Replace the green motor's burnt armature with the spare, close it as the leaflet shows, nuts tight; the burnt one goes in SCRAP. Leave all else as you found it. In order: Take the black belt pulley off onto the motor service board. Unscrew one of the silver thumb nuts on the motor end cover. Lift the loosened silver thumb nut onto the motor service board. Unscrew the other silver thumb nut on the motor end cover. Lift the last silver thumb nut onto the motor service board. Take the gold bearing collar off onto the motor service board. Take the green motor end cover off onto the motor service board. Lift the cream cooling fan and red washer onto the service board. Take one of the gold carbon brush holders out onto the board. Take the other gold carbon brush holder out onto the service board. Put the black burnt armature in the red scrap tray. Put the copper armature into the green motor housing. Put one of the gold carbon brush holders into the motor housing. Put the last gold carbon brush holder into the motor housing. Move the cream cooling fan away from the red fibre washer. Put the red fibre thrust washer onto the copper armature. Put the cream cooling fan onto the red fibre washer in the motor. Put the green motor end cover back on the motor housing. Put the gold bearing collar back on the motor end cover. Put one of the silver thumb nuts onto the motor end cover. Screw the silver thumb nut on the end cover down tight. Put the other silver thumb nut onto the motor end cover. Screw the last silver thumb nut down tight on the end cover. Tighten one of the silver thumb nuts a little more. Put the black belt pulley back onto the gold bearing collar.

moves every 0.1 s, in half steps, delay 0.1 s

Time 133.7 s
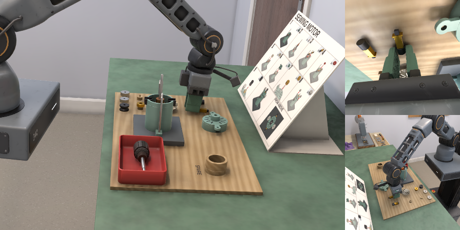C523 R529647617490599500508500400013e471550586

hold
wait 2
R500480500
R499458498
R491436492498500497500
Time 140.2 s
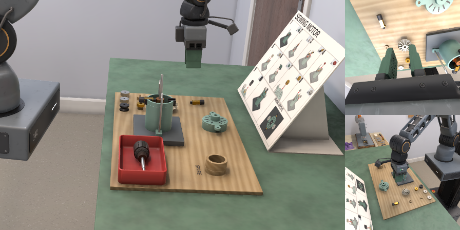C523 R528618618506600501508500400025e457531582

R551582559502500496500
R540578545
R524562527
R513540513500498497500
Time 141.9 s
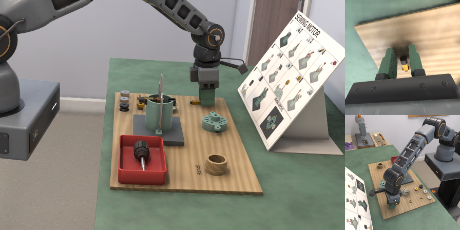C523 R540648631509600501508500400025e472557593

hold
R500498500
hold
hold
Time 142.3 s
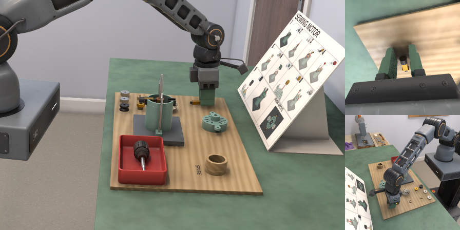C523 R540648631509600501508500400023e471557593

hold
hold
hold
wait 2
R499484498498500501500
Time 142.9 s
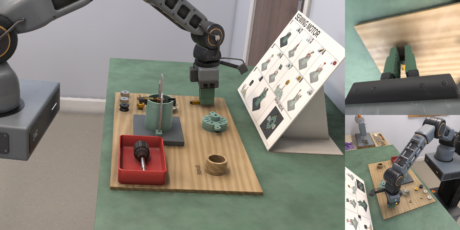C523 R540647631509600501508500400012e471557593

R497464492497500502500
R490442470493500508500
R483432445490502513500
R477436424488502517500
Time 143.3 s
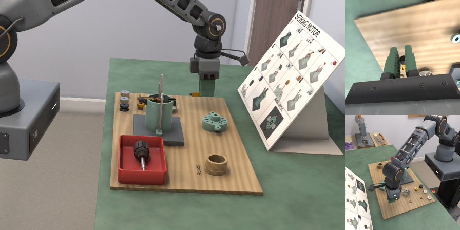C523 R538638627505600498508497400012e470552591

R470450412486502518500
R468462403485502517500
R468468399487502515500
R466474397485502517500
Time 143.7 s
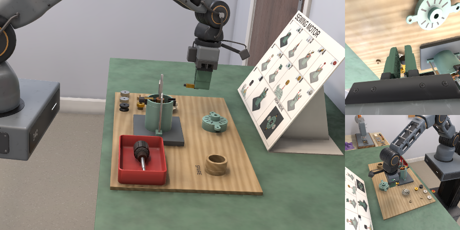C523 R532627606493599487507488401012e466540581

R464478397485502517500
R465486398486502518500
R466492403488502517500
R473500425490502513500
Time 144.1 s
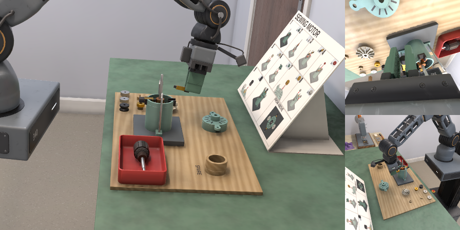C523 R525624585481596479508480402012e464534573

R478504451493500508500
R487504477495500504500
R495502491
hold
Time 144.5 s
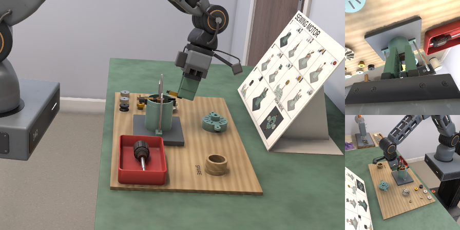C523 R522625578478594475508476403012e463533571

hold
R500508500
R500516500501500502500
R500512500504500502500
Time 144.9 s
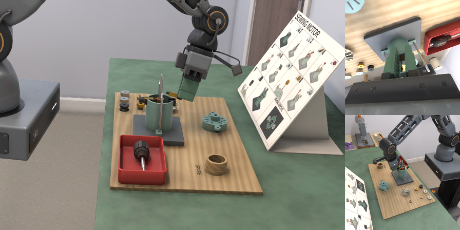C523 R521626578477594475508477403012e464534571

R500504503508500501500
R500502503521500501500
R501504502531500501500
R498502501528500501500
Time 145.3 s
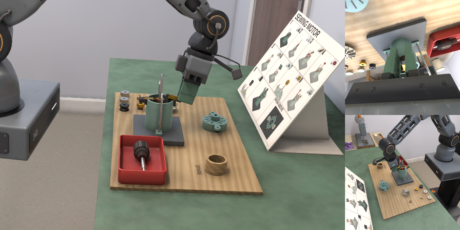C523 R522627578476596489508490401012e464533569

R497500500522500496500
R497498500513500485500
R499498498506500475500
R499498498502500470500
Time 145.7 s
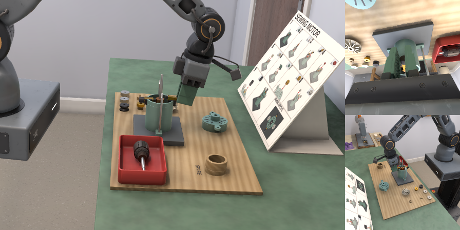C523 R521627578483599499508501400012e462531566

R500500500502500473500
R500502500501500484500
R500504500
hold
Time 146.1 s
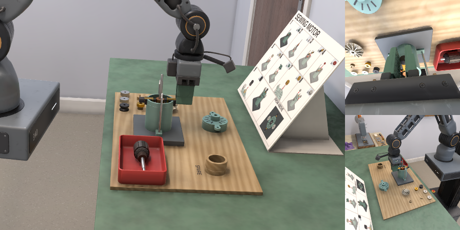C523 R521628578499600500508500400012e456526565

hold
hold
R502500499500500500513
hold
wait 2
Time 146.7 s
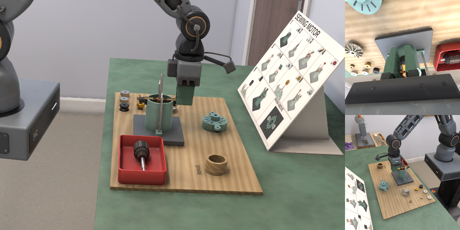C523 R521628578499600500508500400012e456526565

hold
hold
R498492501
R500474503500504500500
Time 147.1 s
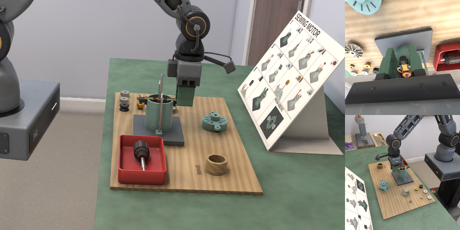C523 R521628578498600500508500400025e456526565

R496458518500512500500
R490450543500526500500
R483454566500534500537
R481466580500538500500
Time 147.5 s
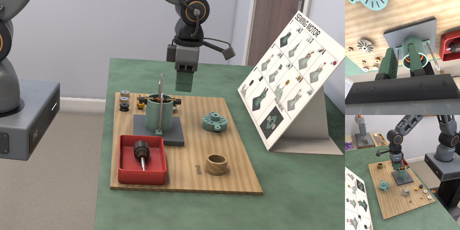C523 R520619584499600500495500400025e452524566

R480482586500538500500
R480498589500538500500
R480518586502538499500
R483540579502538499500
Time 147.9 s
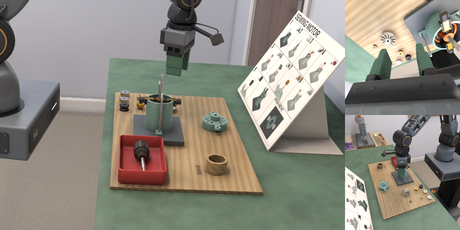C523 R515616603499600500467500406053e449523573

R486560561500538500500
R490574543500538500500
R494572525502532499500
R497556510502524499500
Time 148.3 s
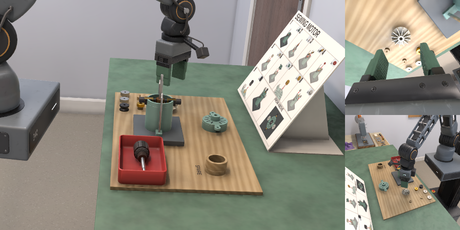C523 R512631615499600500440500420062e454529582

R498532501500514500500
R500514500
hold
hold
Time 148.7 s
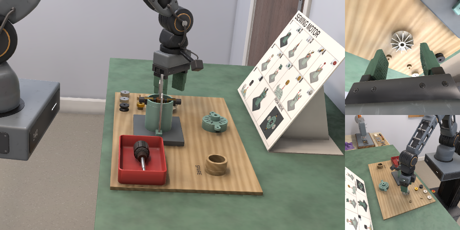C523 R512635615499600500435500424062e456531583

hold
R500512500
R502526499
R502538499
R500542500
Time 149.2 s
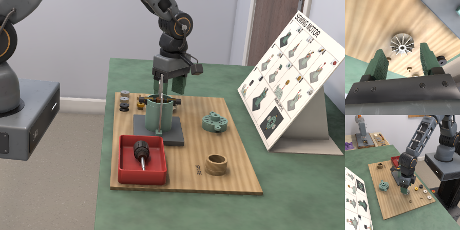C523 R513639615499600500435500424062e457532584

R500534500
R500522500
hold
hold
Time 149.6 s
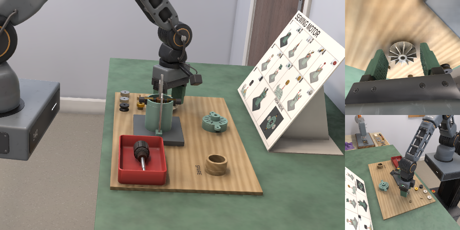C523 R513645615499600500435499424062e460536585

hold
R500500500502500499481
hold
hold
hold
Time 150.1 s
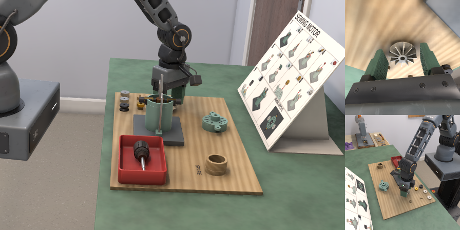C523 R513645615500600501435500424062e460536585

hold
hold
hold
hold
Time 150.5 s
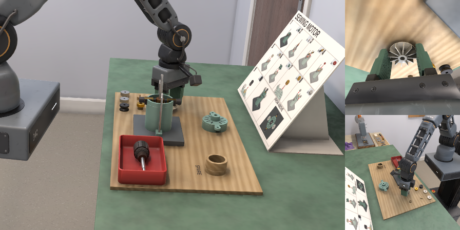C523 R513645615500600501435500424047e460536585

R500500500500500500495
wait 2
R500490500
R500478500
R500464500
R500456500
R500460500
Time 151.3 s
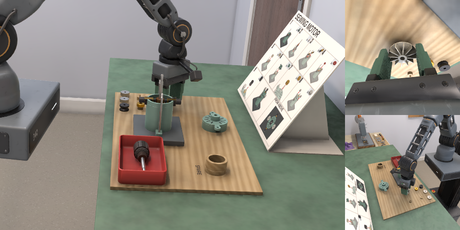C523 R513641615500600501435501424047e458534584

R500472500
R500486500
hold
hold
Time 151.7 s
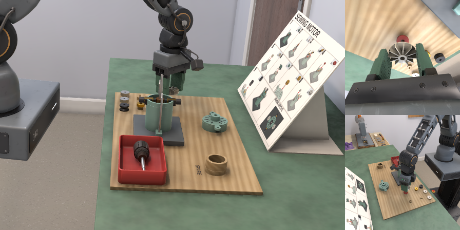C523 R513635615500600501435500424048e456531583

hold
R499498516
R496500538
R493510563
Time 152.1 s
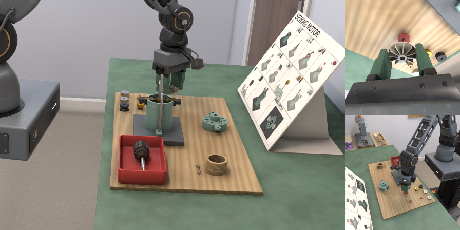C523 R512635619500600501435500424047e456532584

R493522579
R494530565
R496530538500500500500
R498520514
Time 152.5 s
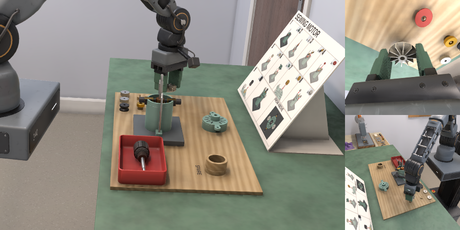C523 R511640632500600500435500424047e458538592

hold
hold
hold
R500510500
R500522500
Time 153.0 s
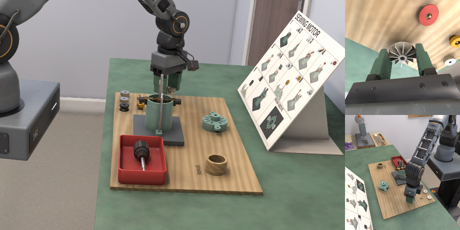C523 R511641632500600500435500424047e458539593

R500526500
R500522500
hold
R500504500
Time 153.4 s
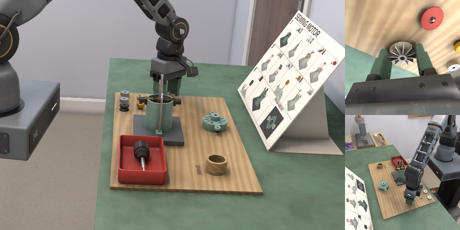C523 R511646632500600500435500424047e459541594

R500502500
hold
R500502500500500500514
hold
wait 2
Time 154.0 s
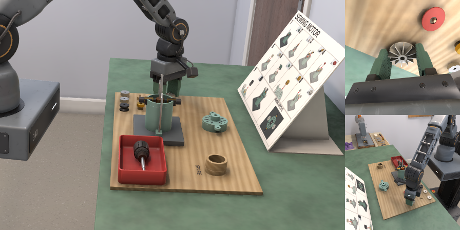C523 R511646633500600500435500424057e460541594

hold
hold
R500498500
R502484499500498500500
R500470497500494500500
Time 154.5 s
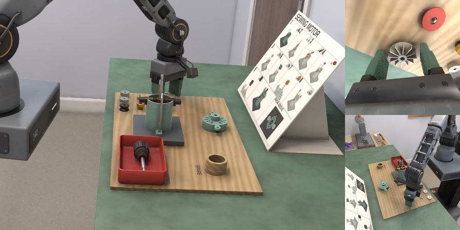C523 R511645632500600500436500423061e459540594

R501468492500482500500
R501472484500470500500
R502478476500464500500
R502482470500462500476
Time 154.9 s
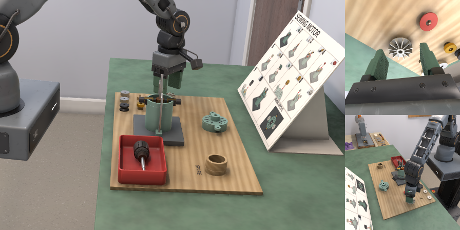C523 R511640630500600500449500414061e458537592

R504488469498462501500
R503490468498462501500
R503492468500462500500
R503492468500462500500
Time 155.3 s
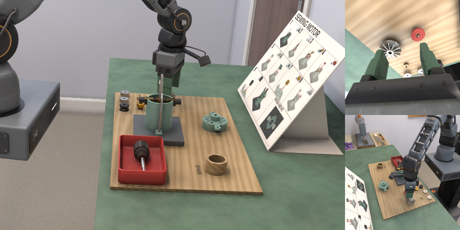C523 R512637623500600500478500402054e456533587

R502496466500462500500
R501498469500464500500
R502500476500472500500
R502502483498480501500
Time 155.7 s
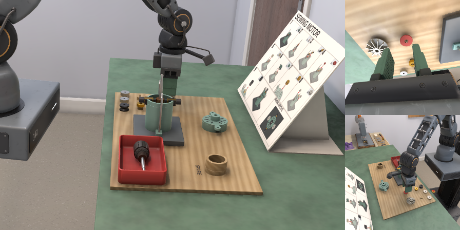C523 R512636617500600501502501400037e456532584

hold
R500502497500498500500
hold
hold
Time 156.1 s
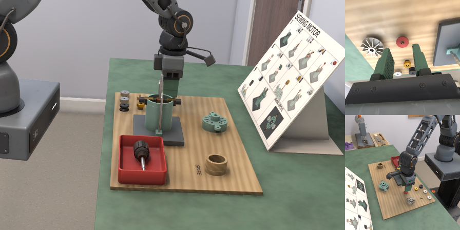C523 R512637615499600500508500400037e457532583

R500512500
R500526500
R500538500
R500542500
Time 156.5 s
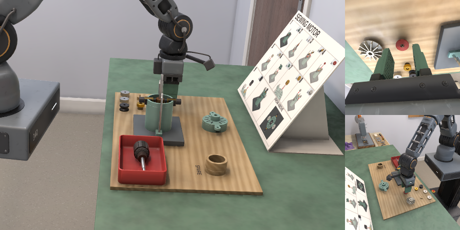C523 R512640615499600500508500400037e458533584

R500534500
R500520500
R500510500
hold
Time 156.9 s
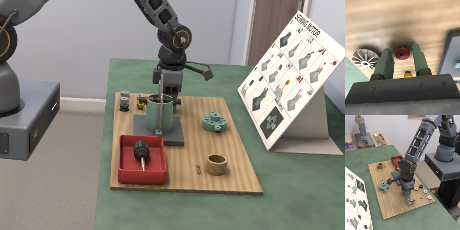C523 R512647615499600500508500400037e461537585

hold
R500498500500500500484
hold
hold
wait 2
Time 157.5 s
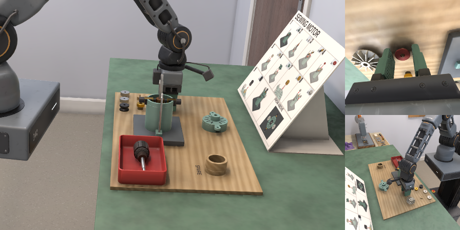C523 R513647615499600500508500400030e461537586

hold
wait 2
R499484498
R500464497497500500500
R500436493492500499500
